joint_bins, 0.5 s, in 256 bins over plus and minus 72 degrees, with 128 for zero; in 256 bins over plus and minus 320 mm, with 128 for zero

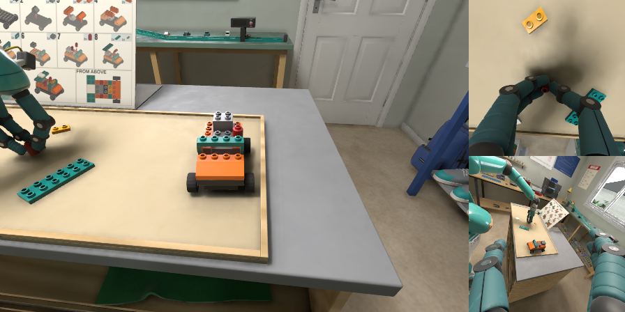R joints 11 56 52 139 124 -74 53, 290 -242 407, 45 86 -23, 84 -33 43, 126, tips 0 -75 146, 12 74 147, -12 74 147. L joints 86 75 -95 89 -83 64 -58, 487 381 36, 0 1 -100, 3 -100 -1, 3, tips 0 11 144, 12 -5 146, -12 -12 146. Torso joints 472. Base. Head 5 35. Camera 195 8 239, 81 7 -58, 9 -100 0

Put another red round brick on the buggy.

128 128 128 128 128 128 128 255 128 128 128 128 128 128 128 128 128 135 141 129 163 94 119 165 0 128 128 128 128 128 128 128 128 128 128 128 128 128 128 128
